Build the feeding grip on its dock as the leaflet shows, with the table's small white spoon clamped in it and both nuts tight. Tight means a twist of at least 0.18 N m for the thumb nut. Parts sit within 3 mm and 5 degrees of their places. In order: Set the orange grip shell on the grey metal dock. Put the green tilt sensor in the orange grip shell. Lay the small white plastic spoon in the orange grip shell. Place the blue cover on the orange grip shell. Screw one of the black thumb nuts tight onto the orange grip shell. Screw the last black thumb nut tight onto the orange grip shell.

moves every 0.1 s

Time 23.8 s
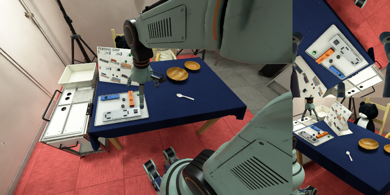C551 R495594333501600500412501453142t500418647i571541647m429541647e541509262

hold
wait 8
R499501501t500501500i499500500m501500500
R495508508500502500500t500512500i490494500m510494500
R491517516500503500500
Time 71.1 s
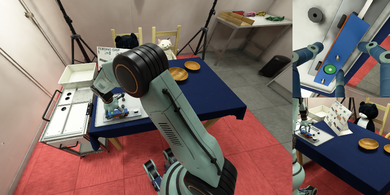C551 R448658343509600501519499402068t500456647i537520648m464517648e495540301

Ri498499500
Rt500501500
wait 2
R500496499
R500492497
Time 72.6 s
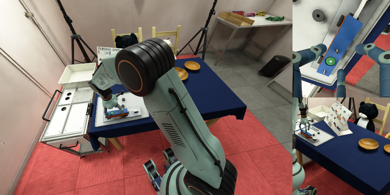C551 R449651344509600501519499402056t500464647i530518647m469518647e498537299

R508495529499499503500t500504499i495497499m505497499
R511499537500500504500t500512496i484491494m516491494
R512507538500500505500t500504499i494497498m505497498
R510515533500499505500t500510497i488493495m512493495
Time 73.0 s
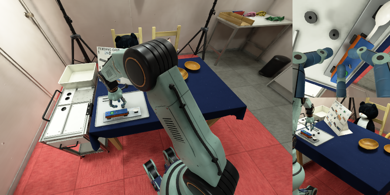C551 R453651358503600500520499402028t500476644i517510644m482511644e501540306

R507519521500499503500t500496502i507504503m494503503
R503518509t500496502
R501511503
hold
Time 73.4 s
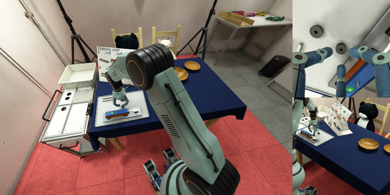C551 R455658364500600500521500402037t500473646i523513646m477513646e501544310

hold
hold
R500506500
R500512500
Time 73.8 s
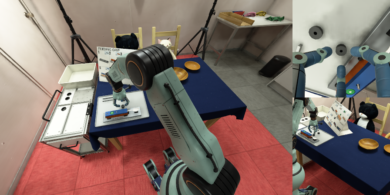C551 R455660364500600500521500402039t500472646i524514647m476514646e500545311

R500514500
R500513500
R500512499
R500511500
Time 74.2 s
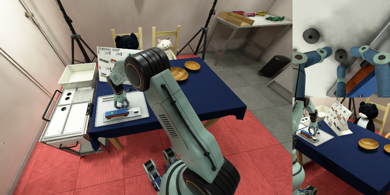C551 R455666364500600500521500402039t500472646i524514647m476514646e499548312

R500506500
hold
hold
Rt500504500i496497500m504498500
hold
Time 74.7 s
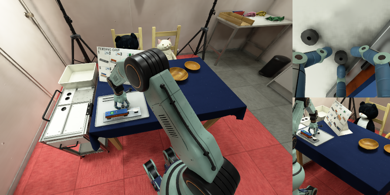C551 R455667364500600500521500402038t500473646i524514647m477513646e499548313

Rt500504500i496497500m504498500
Rt500504500i495498500m504498500
Rt500504500i495498500m504498500
Rt500504500i495498500m504498500
